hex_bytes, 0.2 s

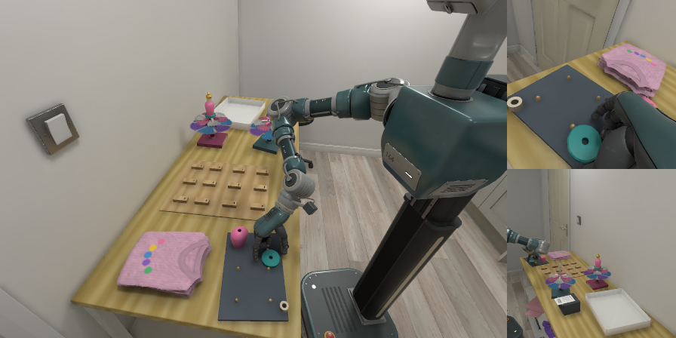R 62 602 390, 10 93 -35, -96 0 -28, 49, tips 15 3 124, 15 90 126, 6 44 74, -10 40 66, -21 39 60. Base. Camera 634, 1 60 80, 100 -2 0

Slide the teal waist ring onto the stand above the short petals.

7E67FD84D8008008007DB800800800800800800800800800800800800800800800800800800
